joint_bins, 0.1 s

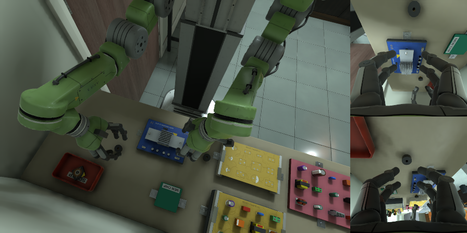R joints 10 -3 67 42 85 -148 -123, 517 -181 72, -7 40 -91, -100 -4 6, 37, tips 19 -26 147, 18 27 147, -18 27 146, -18 -27 146. L joints -14 -29 84 58 69 -139 -107, 443 37 93, 0 -27 -96, 100 0 0, 53, tips 18 35 147, 18 -35 146, -18 -35 147, -18 34 146. Torso joints 746. Base. Camera 625 22 658, -41 -8 -91, -30 95 5

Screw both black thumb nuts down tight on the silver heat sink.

131 130 124 128 133 129 119 76 128 128 128 128 128 128 128 128 128 128 128 128 147 127 124 127 142 128 112 108 128 128 128 128 128 128 128 128 128 128 128 128 128 128 128 128
